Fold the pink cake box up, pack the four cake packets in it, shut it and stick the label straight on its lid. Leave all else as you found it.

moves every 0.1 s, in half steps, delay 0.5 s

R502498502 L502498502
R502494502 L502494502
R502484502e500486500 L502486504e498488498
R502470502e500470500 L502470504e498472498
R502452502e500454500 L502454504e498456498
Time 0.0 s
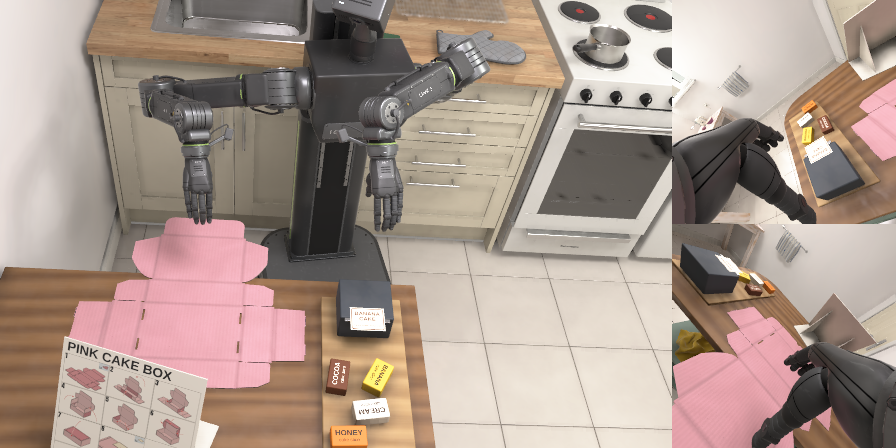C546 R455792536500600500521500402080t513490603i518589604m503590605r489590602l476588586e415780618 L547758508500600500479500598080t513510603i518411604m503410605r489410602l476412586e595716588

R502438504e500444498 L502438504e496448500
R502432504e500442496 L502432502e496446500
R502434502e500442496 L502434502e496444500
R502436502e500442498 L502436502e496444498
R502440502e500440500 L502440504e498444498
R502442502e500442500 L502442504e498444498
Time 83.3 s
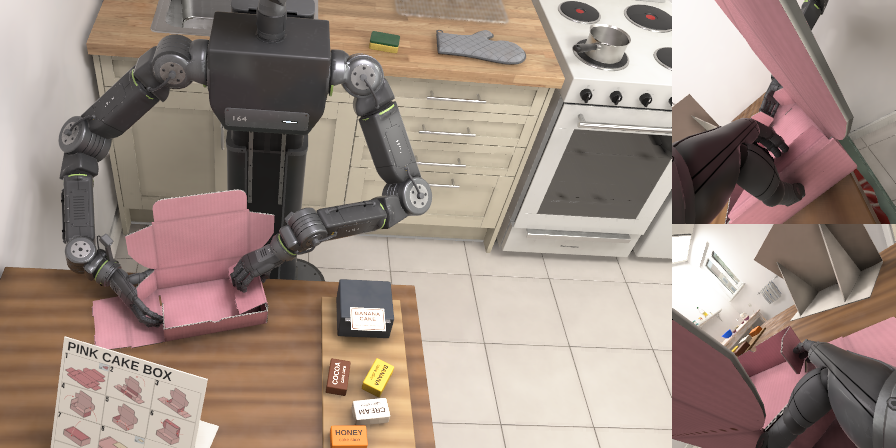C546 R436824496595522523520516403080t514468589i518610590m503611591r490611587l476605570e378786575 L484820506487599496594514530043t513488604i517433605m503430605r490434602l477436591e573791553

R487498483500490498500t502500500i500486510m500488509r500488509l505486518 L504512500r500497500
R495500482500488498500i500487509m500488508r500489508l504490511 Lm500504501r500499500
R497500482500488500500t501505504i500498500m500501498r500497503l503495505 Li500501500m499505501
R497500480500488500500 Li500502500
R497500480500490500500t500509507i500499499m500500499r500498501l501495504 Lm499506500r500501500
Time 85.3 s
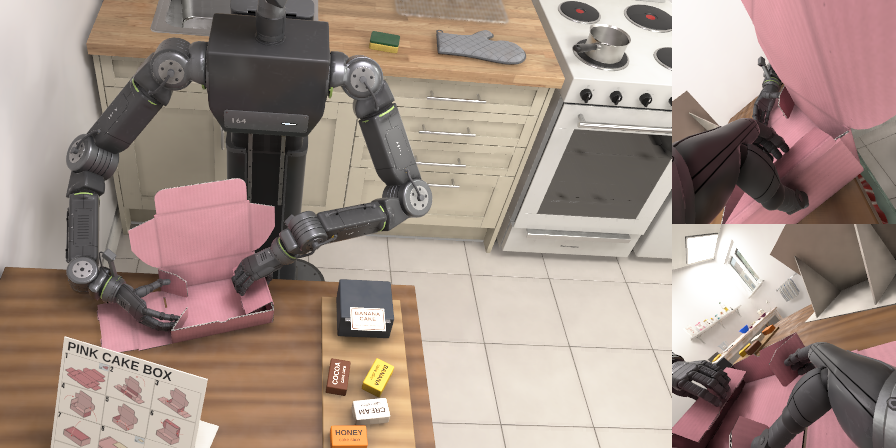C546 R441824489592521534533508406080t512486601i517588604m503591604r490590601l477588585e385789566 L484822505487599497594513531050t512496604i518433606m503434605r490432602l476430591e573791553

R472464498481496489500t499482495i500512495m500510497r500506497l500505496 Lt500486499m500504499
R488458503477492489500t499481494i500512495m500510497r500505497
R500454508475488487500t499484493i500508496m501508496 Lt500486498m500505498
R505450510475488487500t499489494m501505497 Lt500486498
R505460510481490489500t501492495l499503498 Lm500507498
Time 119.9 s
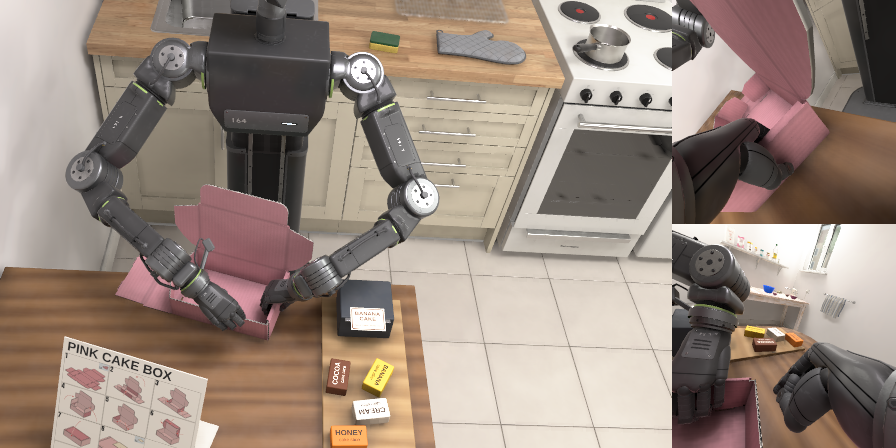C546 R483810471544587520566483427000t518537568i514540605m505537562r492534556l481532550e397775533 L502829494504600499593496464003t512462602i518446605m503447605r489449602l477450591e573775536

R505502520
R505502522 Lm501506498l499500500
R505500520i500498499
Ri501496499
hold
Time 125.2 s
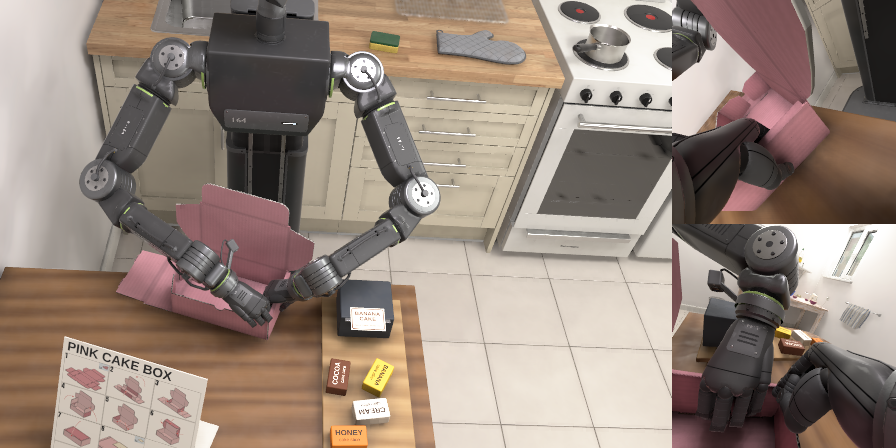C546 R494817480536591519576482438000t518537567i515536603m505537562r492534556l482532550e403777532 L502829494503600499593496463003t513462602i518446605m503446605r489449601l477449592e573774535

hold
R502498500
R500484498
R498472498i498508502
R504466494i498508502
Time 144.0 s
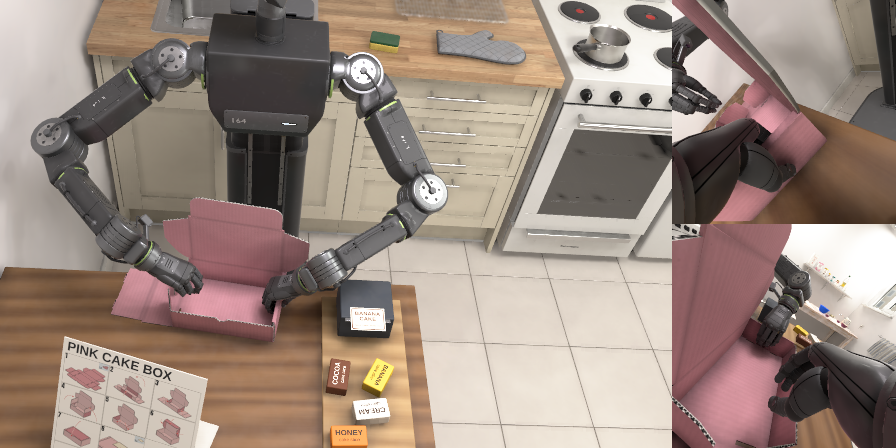C546 R453808487521597513594483471014t513526604i520554605m505551605r491534555l482533550e375765547 L502829497500600500597500477003t514465603i515449605m503450604r490451601l477451591e578774538

R610546474t501513495i499495498m500493497r500500498l500500498
R586558497504500500500t500502499i500499500m500499499r500499500l501500500
R557554515t500507498i500496499m500497499r500500499l500500499
R535538524t500503499r500500498l501500498
R518520527t501511496i499494498m500495498
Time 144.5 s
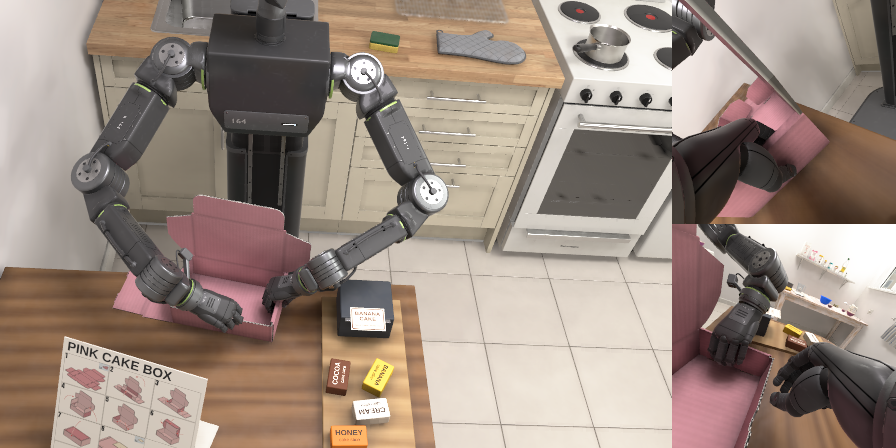C546 R476810472521594528594488467006t513530604i520549605m505548605r491534555l482533550e402768526 L502829497500600500597500477003t514466603i522450605m504450604r490451601l477451591e578774538

R508508531t499494502i500502501m500504501r500500502l500500502
R504504530r500500502l500500502
R502502530l500500502
R503502524r500500501l500500501 Lt500470481i498518491m500510495l501501500
R503502520i502504502
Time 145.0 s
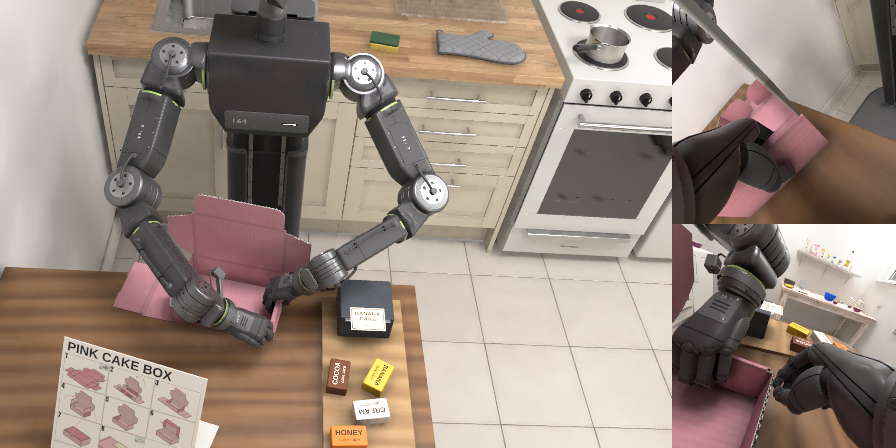C546 R493819470521592532594490468000t513537602i520545604m505544604r492534553l482533548e419771521 L502829497500600500597500477003t513465603i519449605m504450604r490450601l477451592e578774538

Ri502504502
Ri502505502
Ri503505502
Ri503506502
Li491518492l500502499
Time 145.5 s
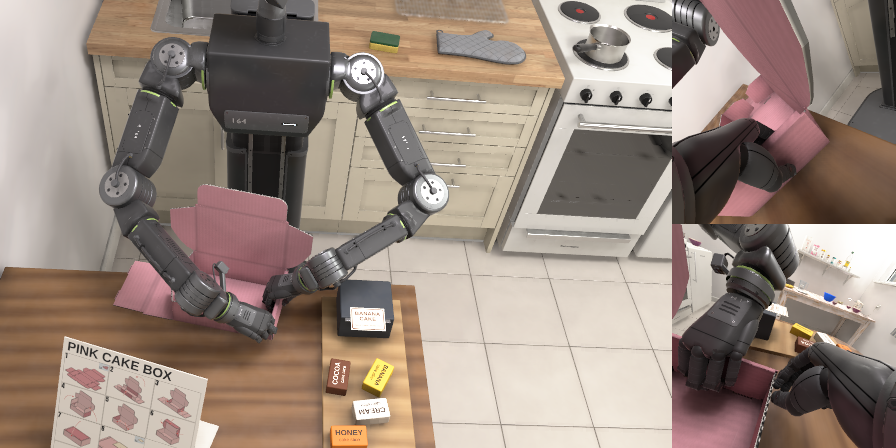C546 R493820474521593531594490467002t512532604i518545604m505548605r492534555l482533550e416772523 L502829498500600500597500476003t515465603i523450605m503450604r490450601l477451592e578774539

Ri503507502 Li491519492
R498502498502502500500i504507502 Lt496469481i491520491
R489498479502506500500t500498500i504509502m500501500 Ll501501500
R465476476502508500500t500493500i504514501m500506500 Li500518492r501504499
R437446484500508500500t500487500i503519499m500512500e448472501
R405430513492504500500i500513499 Lt499470482m502510495l499500500
R385436543484502501500i497503499
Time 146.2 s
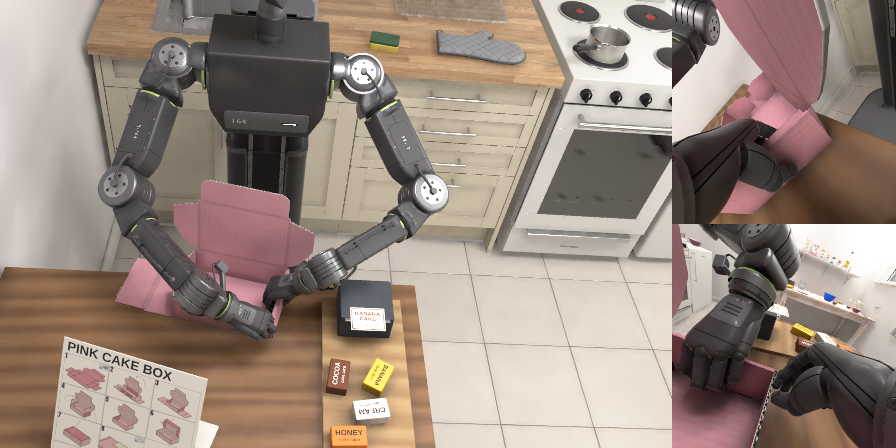C546 R493820474521593531594490467002t512532604i519545605m505548605r492534556l482533550e415773523 L502829498500600500597500477003t516466603i523450605m503450604r490450601l478451591e578774539

R374454573474500502500i497496500
R367468588468500504500m500501500
R368478601466500504500
R373484609468498504500e361456622
R387492618472498504500
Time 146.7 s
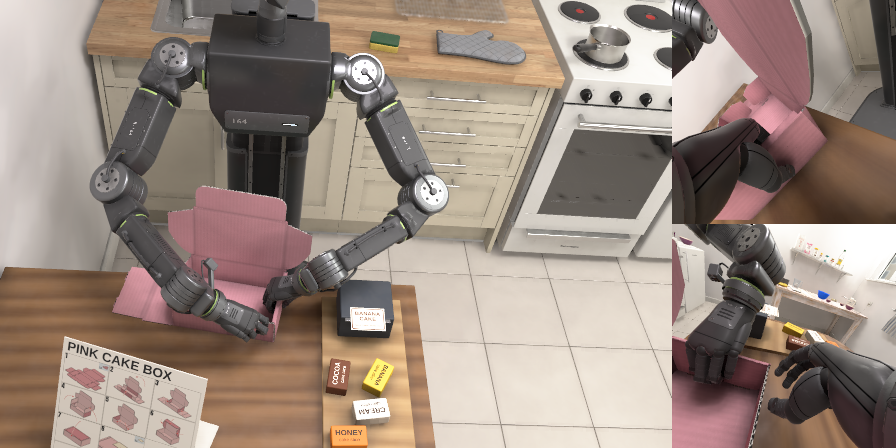C546 R486814471522593530592490463027t512521604i523565605m505558605r492534556l482533550e409769524 L502829497500600500597500477003t512465603i513450604m503450604r490451601l478452591e578774538

R401500624478496505500t500499500i500499500
R421512624484496505500t501502500i499498500m500499500
R437522613488494505500t501512498i499493499m500494499r500500498l500500498
R461540582t500502500i500498500m500499500r500500499l501500500
R483558547496494502500t501512497i499493498m500494498r500500498l500500499
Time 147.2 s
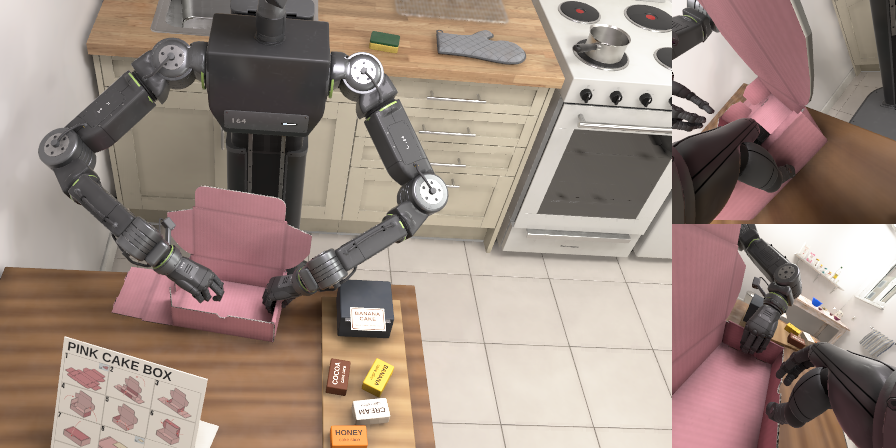C546 R460807487520597509592484464030t512518604i520561605m505560605r492534556l482533550e378765543 L502829497500600500597500477003t512465603i513450604m504450604r490451601l477452591e578774538

R501572518500494502500t500495501i500502500m500502501r500500501l500500501
R512578505500494500500
R512564501
R510540503 Lt499470482i503519491r500503499l500501500
hold
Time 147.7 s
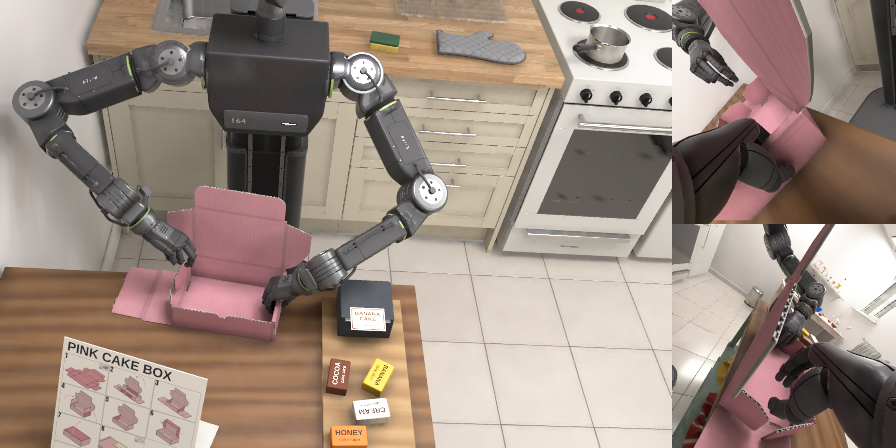C546 R444809509517598496593483469019t513525603i520556605m505557604r492534555l482533549e362753565 L502829497500600500597500477003t512465603i513450604m504450604r490451601l477452591e578774538

hold
Li498518492m500509496
hold
R500498500500498502500t500503500i500498500m500496500
R500500496t500505500i500497500m500495500
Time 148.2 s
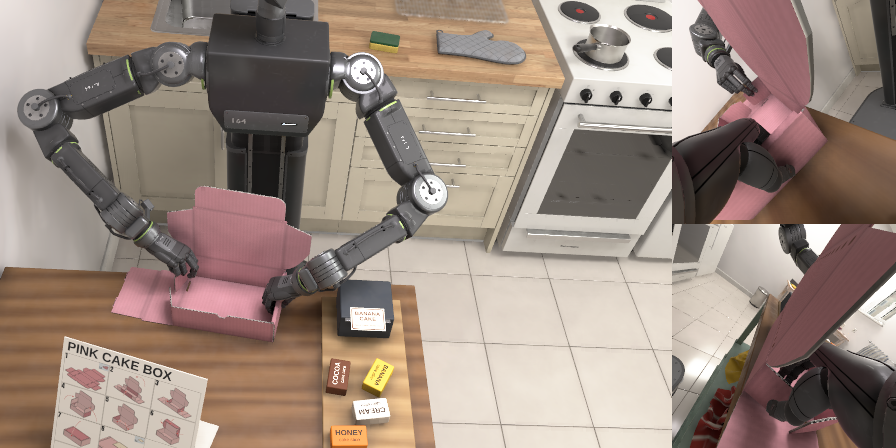C546 R444823511517598497594483472025t513520604i520558605m505559605r492534555l482533550e364759565 L502829497500600500597500477003t512465603i515449605m504450604r490451601l477452591e578774538

R502500492502494500500i500496500m500495500
R503502490t500504500i500496500m500495500
R505502490502494498500t500503500i500496500m500495500
R505502490502494500500t500503500i500496500m500495500
R505502490502492500500t500504500i500496500m500495500
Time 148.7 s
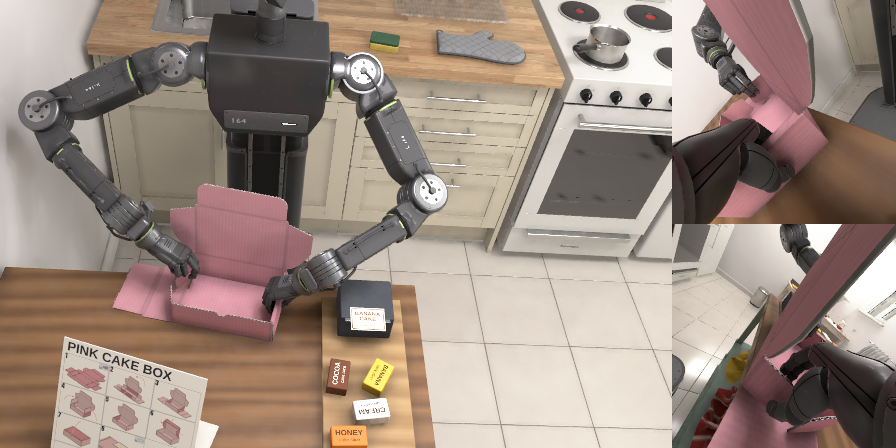C546 R445823511517598497594483472026t513520604i520558605m505559605r492534555l482533550e364759565 L502829497500600500597500477003t512466603i517450605m504450604r490451602l477452592e578774538

Rt499504500i500496500m500495500
Rt499504500i500496500m500494500
Rt500504500i500496500m500495500
Rt500505500i500496500
Rt500499500i500496500m500499499
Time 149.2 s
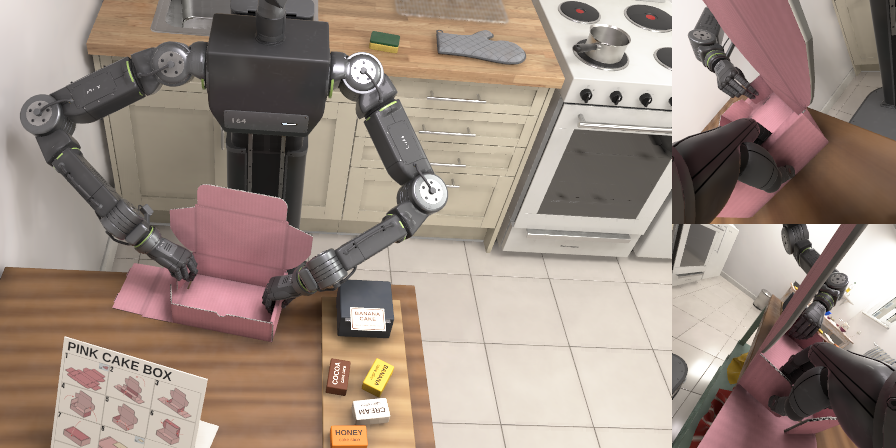C546 R445824509517598499595483475012t513526604i520552605m505550605r492534555l482533550e366761563 L502829497500600500597500477003t512466603i516450605m504450604r490451602l477452592e578774538

Rt500502499m500498499
R502502500502500500500t502517493i498494497m499490495r500500499l501500499 Lt501470482l502502499
R502506498504498498500t504532484i497488493m498485491r500500497l501500498
R504508496506496498500t506538476i496484490m498481487
R504510494508496498500t505536477l501500498
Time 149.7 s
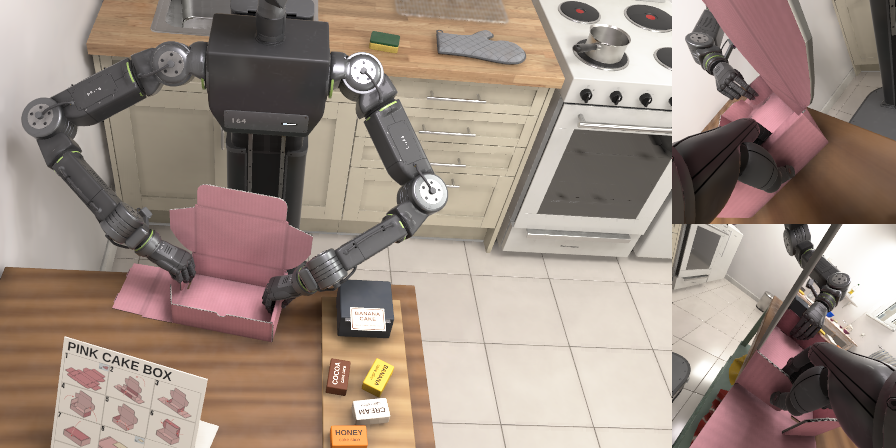C546 R445824508517599500596483478001t513531605i520546605m505544606r492534555l482533550e366762562 L502829497500600500597500477003t512466603i516450605m504450604r490451602l477452592e578774538

R504510494508496498500r500500498l501500498 Ll501501500
R504510496508496498500t505535478m498480486r500500498
R502508498r500500498l500500498
hold
Ri496485492r500500498l500500498
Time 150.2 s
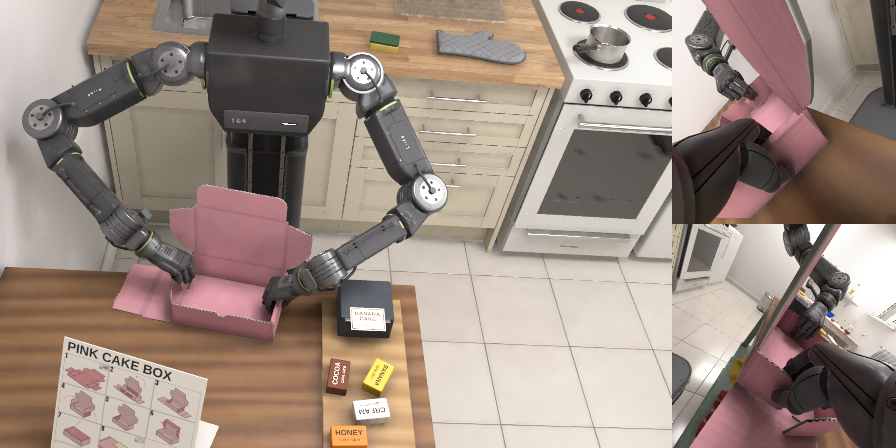C546 R446825508518598502596483478000t513533604i520543604m506543605r492534553l482533548e367763561 L502829497500600500597500477003t512466603i516450605m504450604r490451602l477452591e578774538

hold
hold
Rr500501498l500501499 L500500500508498502500t501473485i501516493l500501500
L502502500516498505500t500477488i501514494m500507497r500503499
L502502498524498507500t499481490i500511495m500506497r500502499
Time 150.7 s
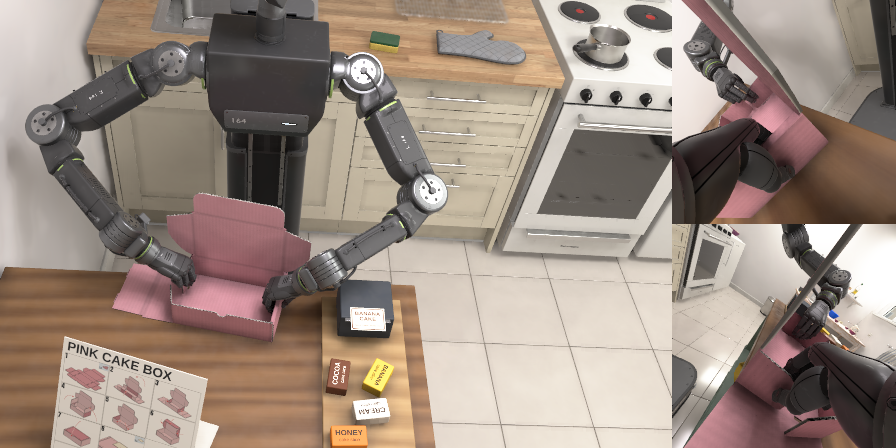C546 R446826507519598507596483480000t513534604i520543604m505543606r492534551l483533546e369765559 L502829497500600500597500477003t512466603i516450605m504450604r490451602l478452592e578774538

L502504498524500507500t498483492i499509497m500505498
L502508500518500503500t497485493i500508497
L500510500510500497500t497486494m500504498r500501500
L500514502502500492500t497487495
L500518502501502490500t497488495i499507498m500504499
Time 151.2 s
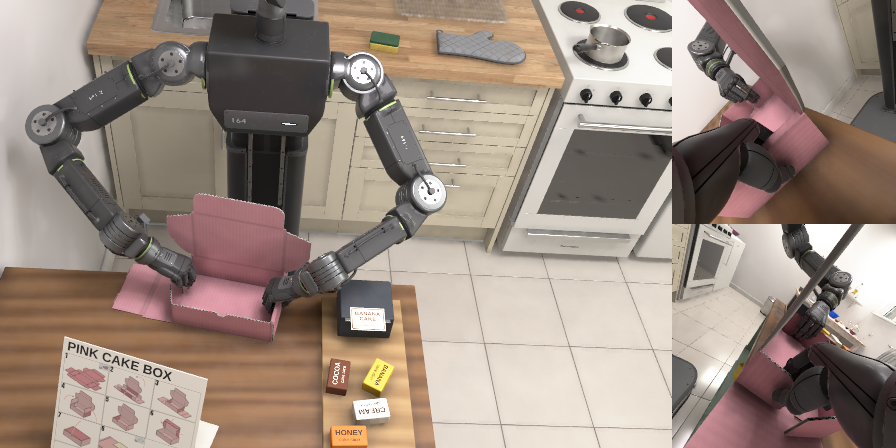C546 R446826507519598507596483480000t513534604i520543604m505543606r492534548l482534544e369765559 L502829497499600505597502477003t512466603i518450605m504450604r490451602l477452592e577774538

L500520502499502488500t498488495i499506498m500503499
L500520502499502488500i499505498
L498518502499502488500t500488496i500506498
L498518504499502490500m500503499
L500516504t501488496l499500500
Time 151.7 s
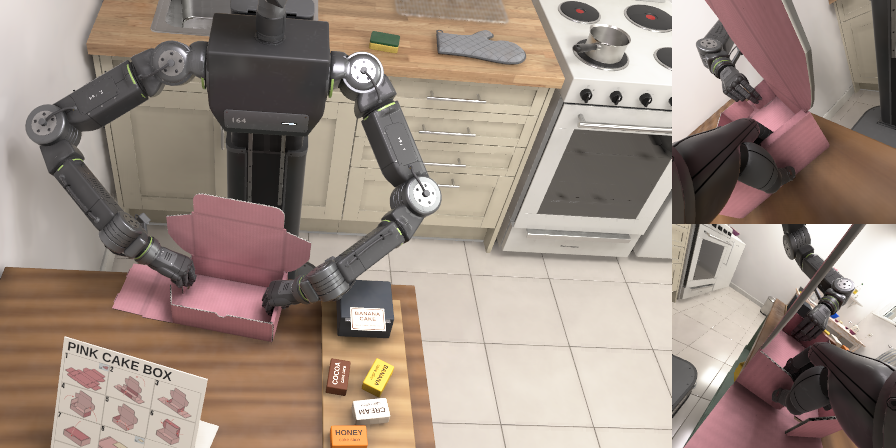C546 R446826507519598507596483480000t513534604i520543604m505543606r492534548l482534544e369765559 L502829497498599514597505478004t512467603i519450605m503450604r490450602l477452592e574775536

Li499505499m500502500
L502512502t502486495i499504499r500499500
hold
hold
hold
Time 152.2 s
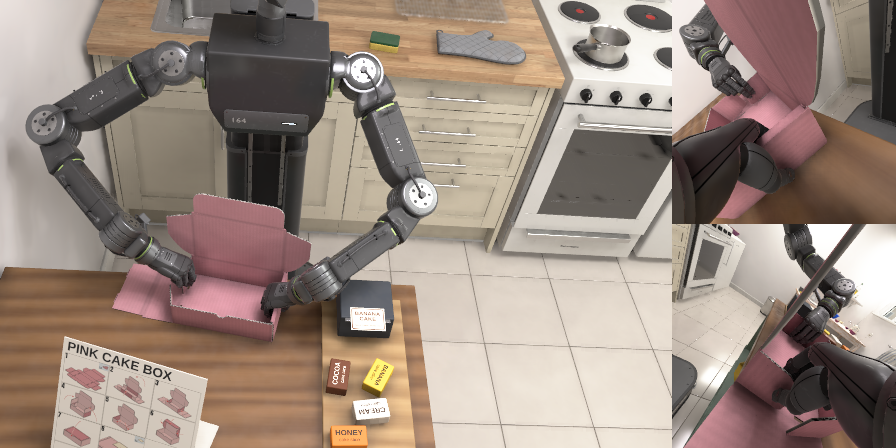C546 R446826507519598507596483480000t513534604i520543604m505543606r492534548l482534544e369765559 L502832497506599513597497476005t510468603i519450604m503451603r490451601l478452592e572775535

Lt503486495m500501501r500499501
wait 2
L502512502506500496500t505476488i499510496m500503499r499500500e490496491
Rm498479485r499501499l500501499 L502512500514498497500t507467480i499515493m500506498r500502500e485490485
L502510500518498497500t507466479i499516493e481488481
L502510500522498497500m500507498r500501500l500501500e475490481
L502510500522500497500t507467479e473490480
L502508502522500495500e471492478
L502508502524500495500e469492478
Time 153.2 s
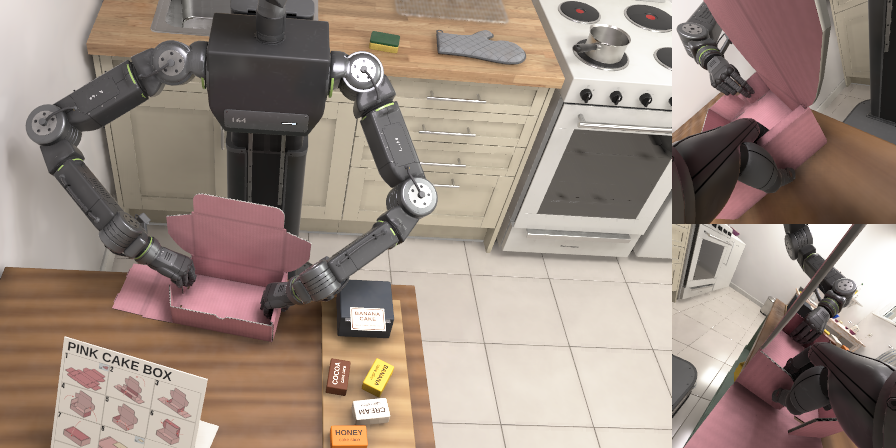C546 R446826507519598507596483480000t513534604i520543604m505543606r492534548l482534544e369765559 L502832497507599514597496476004t511467603i518450604m503451603r490451601l477452592e571774534

L502508500524498495500e467494480
L502508500522498497500e471496484
L502510502t508466479m501506498r500499501l500499500
Lt507466479i497517492m501508497r500501500
hold
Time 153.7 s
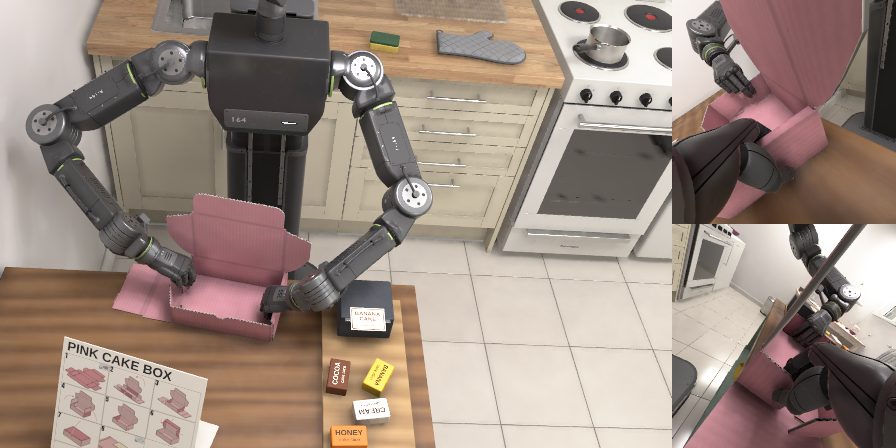C546 R446826507519598506596483480000t512534604i520543604m505543606r491535547l482535543e369765559 L502831496508597525597498476003t511467603i519451604m503451603r490452600l477453592e568771530

L502512502
hold
hold
L502512502518498497500
L502514500522496497500e471502488
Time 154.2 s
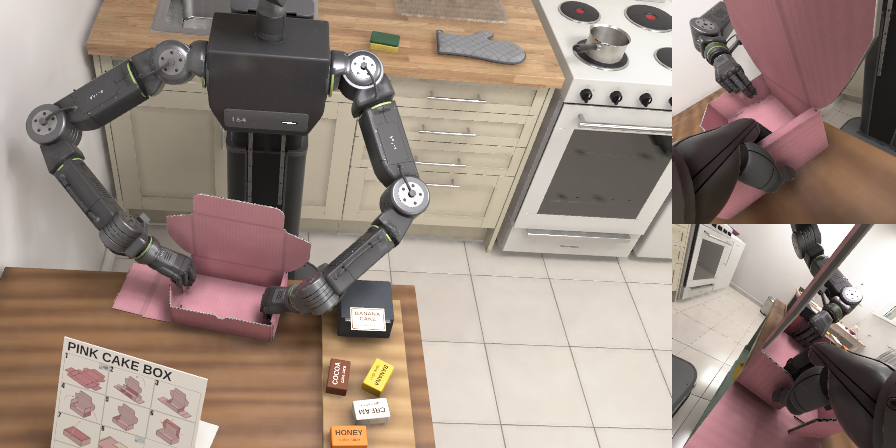C546 R446826507519598506596483480000t512534604i520543604m505543606r491535547l482535543e369765559 L502831496509595529597499475003t511468603i515451604m503452604r489452600l477452592e566770528

L502514500526496498500e463500484
L502516500528496498500e461498482
L502518500530496498500e457502483
L502520500532496498500e453504483
hold
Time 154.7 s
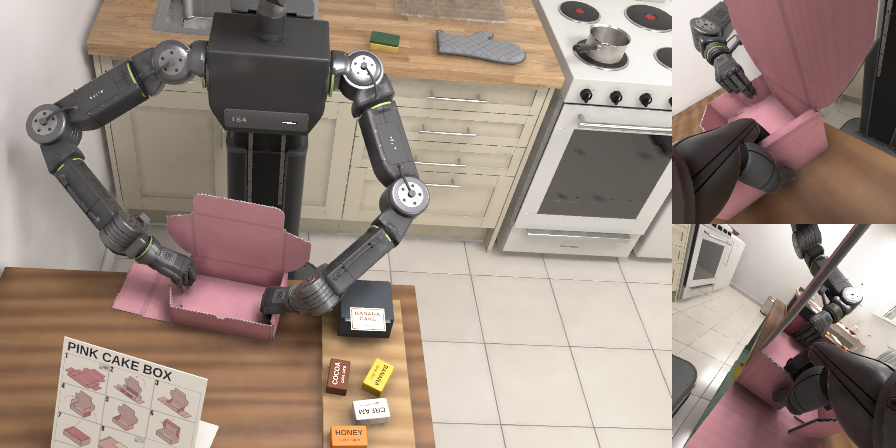C546 R446826507519598506596483480000t512534604i520543604m505543606r491535547l482535543e369765559 L502831496509595529597499475003t511468604i514452604m503452604r489452600l477452592e566770528

Lt508464478l500501500
Lr500501501
hold
Rm498478484r500501500
hold
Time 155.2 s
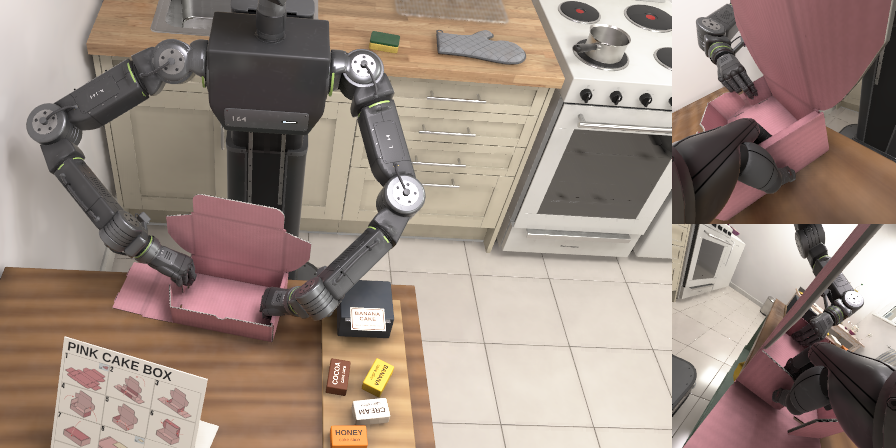C546 R446825507519598506596483480000t512534604i520543604m505543606r491535547l482535543e369765559 L501830496509593535597500475003t510469604i514453604m503453604r489453600l477452592e563767526

Lt507464477r500501500
hold
hold
Lt503479492i502508497m501503499
R502504498 L504520502t500499500i500499500m500499500r500500501
R502502498 L504516502518496497500t500501500r500499500l500499500
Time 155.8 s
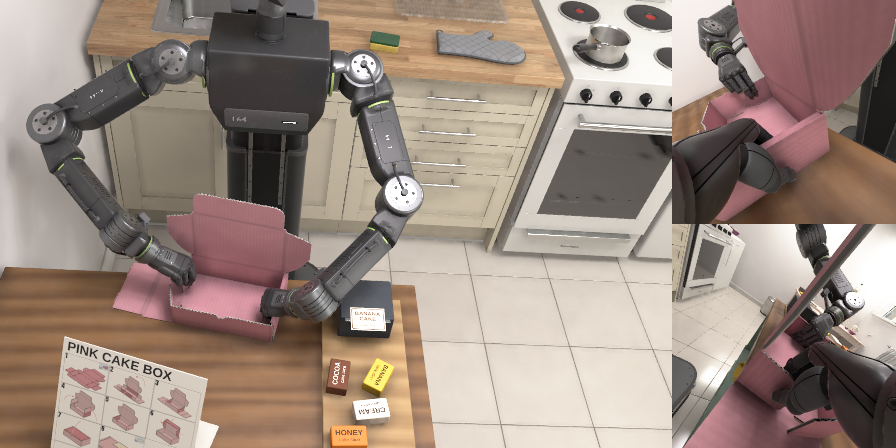C546 R446826507519598506596483480000t512534604i520543604m505543605r491536547l482535543e369765559 L501830496509593537597501475003t511469604i514453604m503453604r490454600l478453592e562767525

L504510502510498497500t500500499i499498500m499498500r500497500l500498500e488498495
R502498498 L504506502504500498500t500500499i499497500m500497500r500496500l500497500e498490494
L502500502498500500500t500501499i499497500m500497500r500496500l500496500e506484494
L502494502488498503500t501509500i500490501m500491501r500491501l500492500
R500496502 L502486502476494505500t502509500i501490501m500492501r500492501l500493500
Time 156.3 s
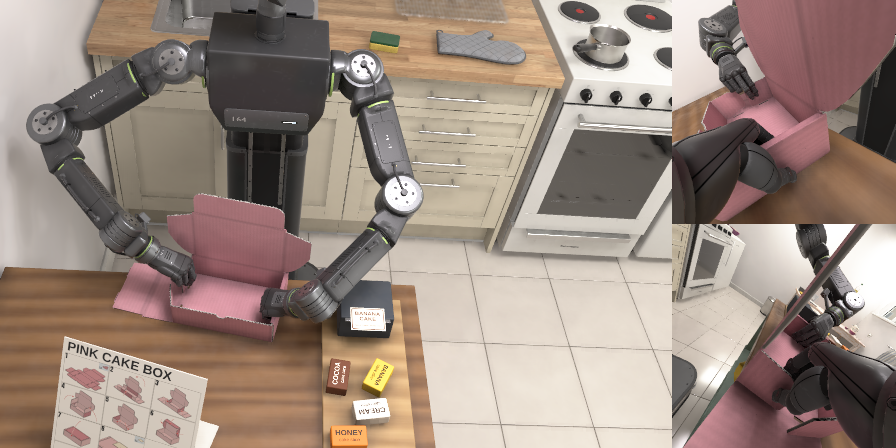C546 R446826507519598506596483480000t512534604i520543604m505543605r491536547l482535543e369765559 L501830496509592537597501475005t511471605i515453604m503453604r490454600l478453592e562767525

L502480502466490506500t502506500i503493501r500493501l499493500
R502496504 L502476502459488508500t501501500i502498501m501497500l499495500
L502476500457488510500i503500501
L500478498457490510500l499498500
L500484498469492508500
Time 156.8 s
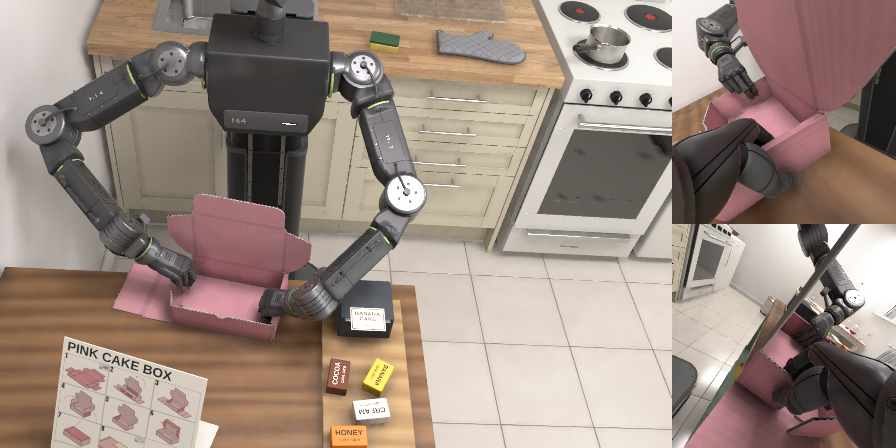C546 R446826507519598507596483480000t513534604i520543604m505543605r491536547l482535543e369765559 L501830496509594534597500475014t511475604i513448604m503448604r490449601l478447592e565765525

L500490500
hold
Lr500499501
hold
hold
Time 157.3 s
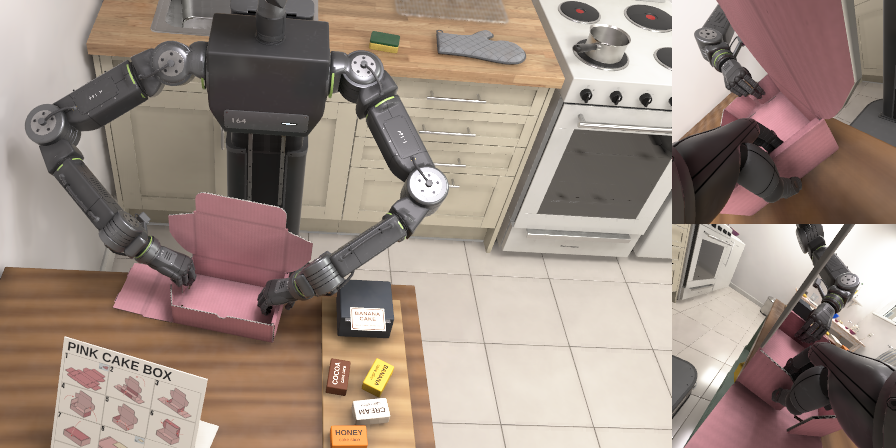C546 R446825507519598507596483480000t513534604i520543604m505542605r491536547l482535543e369764559 L501826494503600508598499482026t513480604i517441605m504441605r490442602l477440592e577761530

hold
Re507526512
Re515546525
Re524566535
Re530572540
Re538578540
Re548582541
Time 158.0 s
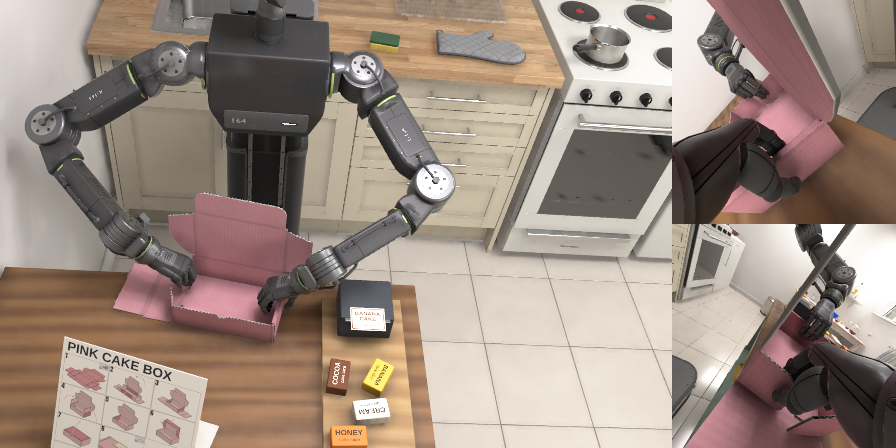C546 R446825507519598507596483480000t513534604i520543604m505542605r491536547l482535543e369764559 L501825494500600500599500484026t513480604i518441605m504441605r490441603l477439592e579761531

Re560586542
Re570586540
Re562570530
hold
hold
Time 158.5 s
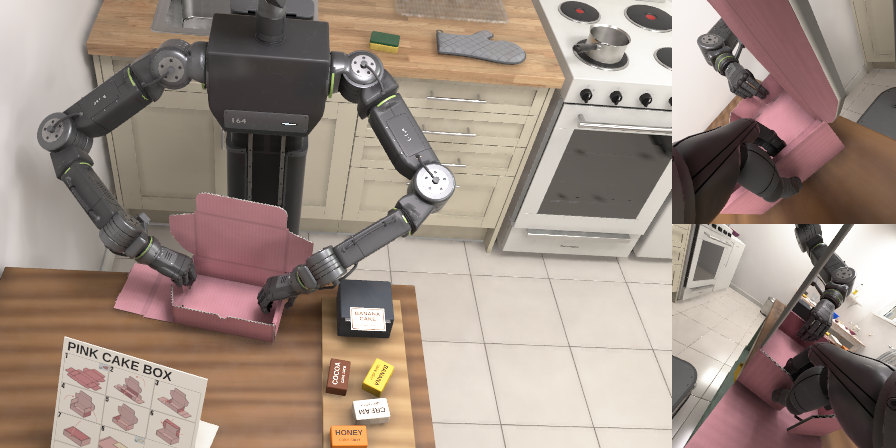C546 R446825507519598507596483480000t513534604i520543604m505542605r491536547l482535543e373776566 L501825494500600500599500484026t513480604i518441605m504441605r490441603l477439592e579761531

hold
hold
hold
Rt504532481i496486493m498480485 Lt500495500i500506500m500504500r500506500l500505500
Rt504530483i497487494
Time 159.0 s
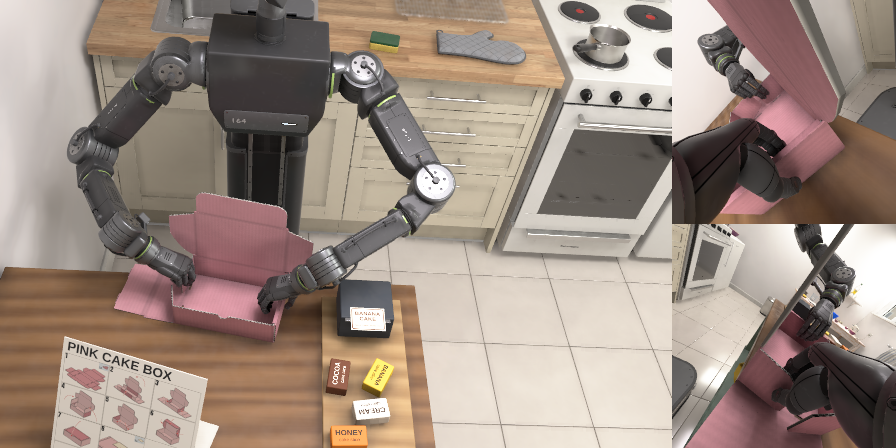C546 R446825507519598507596483480000t513534604i520543604m505542605r491536547l482535543e384790573 L501825494500600500599500484026t513480604i518441605m504441605r490441603l477439592e579761531

Rt503529484i497488494m498481486 Li500506500m500504500r500506499l500505500
Rt503528485m498482487 Lt500501500i500506500m500504500r500506499l500505500
Rt503527486i500489495 Li500506500m500504500r500506500l500506500
Li500506500m500504500l500506500
Rm498483488 Li500507499m500504500r500505500l500506500
Li500506499m500504500r500506500l500506500
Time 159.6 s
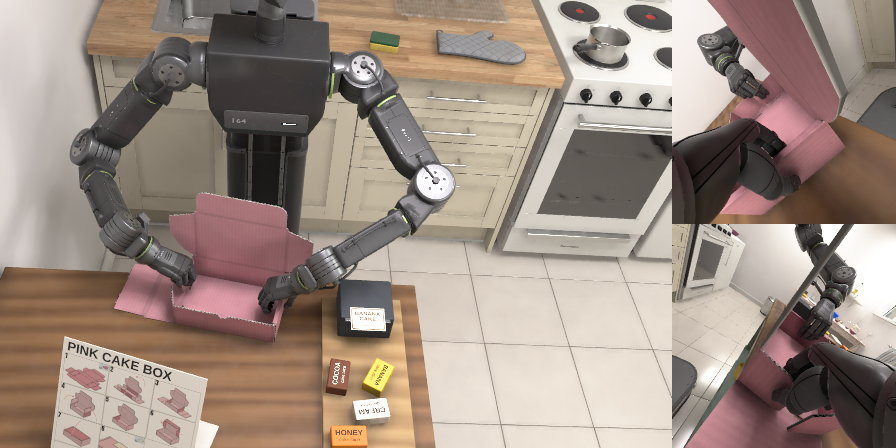C546 R446825507519598507596483480000t513534604i519544604m505542605r491536547l482535543e384791573 L501825494500600500599500484020t513477604i518445606m504444605r490445603l477443592e579761531

Li500504500m500504500l500505500
Rt503526487i499489495 Li500502500m500504500
Lm500504500
Lm500505500
Lt501492499i500503499m500500499r500504500l500504500
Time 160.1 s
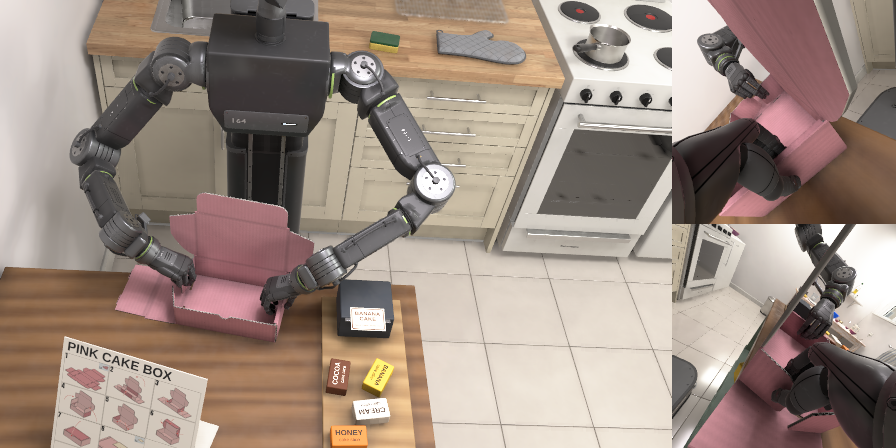C546 R446825507518598507597483480000t513533604i518544605m505542605r491536547l482535543e384791573 L501825494500600500599500484014t512479604i518454606m504450605r490453602l477451592e579761531

Lt502481495i499509496m500502498
Lt503471489i498515493m500504497
Lt503471487i498516492r501506497
Lt503471488i498517492m500505498r502507496l501502499
Lr502508496l501503499
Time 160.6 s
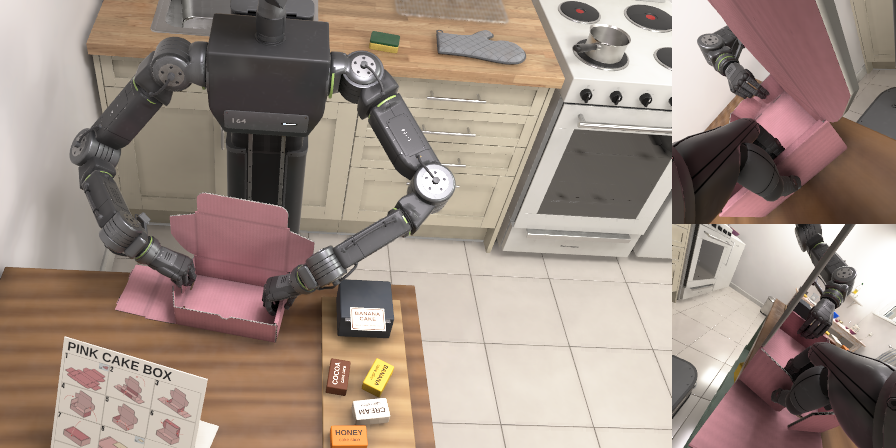C546 R446826507518598507597483480000t513533604i519544605m505542605r491536547l482535543e384791573 L501825494500600500599500484010t512479605i518458605m504456605r490457602l477456592e579761531

Lr502507496
Lt503470487r501506497l501502499
Rt502526487
hold
R502498508500504500500 L500498502498502500500
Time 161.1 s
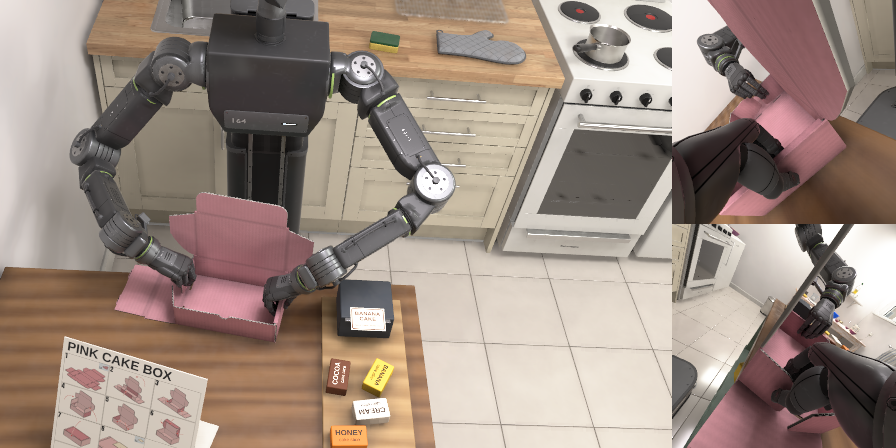C546 R446826507518598507597483480000t513533604i519544605m505542605r491536547l482535543e384791573 L501825494500600500599500484004t513475604i518459605m503458603r489459603l476459592e579761531

R503498518500508500500 L500498502498506500500
R506498530500514500500e478486527 L500496504500512500500
R508496541500518500500e470480536 L500498506500518500500
R509498547500520500500e471480542 L498498506500520500500
R511498549500522500500 L498498506500522500500
R513500547500522500500 L496498506500520500500
R512500541500520500500 L496500506500518500500
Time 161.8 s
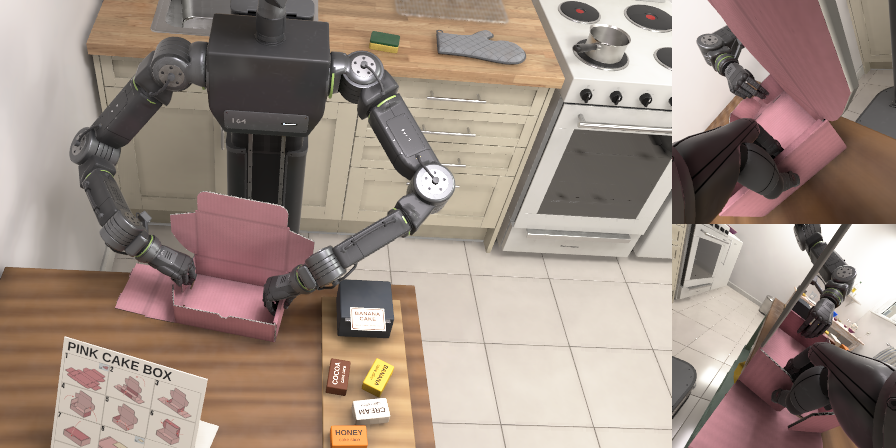C546 R446825508519598506596483477000t513533604i519544605m505542605r491536547l482535543e384791574 L501825494501600500598499482004t513476604i518460605m503459603r489460603l476460592e579761531

R510500533500514500500 L498502504500514500500
hold
R503500510500504500500 L500500502
hold
hold
